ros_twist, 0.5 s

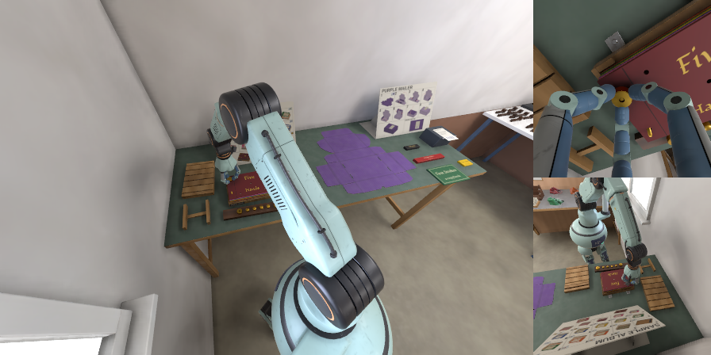R 558 -96 67, -1 1 -100, -100 2 1, 19, tips 0 -18 146, 15 8 146, -15 8 147. Base. Head -43 50. Camera 27 157 731, 47 -45 -76, -69 -73 0

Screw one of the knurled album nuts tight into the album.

twist: {linear: {x: 0.000, y: 0.000, z: 0.000}, angular: {x: 0.00, y: 0.00, z: 0.62}}
gripper: {position: 0.030}
thumb: {thumb_x: 0.000, thumb_y: -0.036, thumb_z: 0.012}
index: {index_x: 0.043, index_y: 0.020, index_z: 0.019}
middle: {middle_x: -0.042, middle_y: 0.029, middle_z: 0.020}
cmd_vel: {linear: {x: 0.000, y: 0.000}, angular: {z: 0.000}}
head: {pan: 0.00, tilt: 0.00}
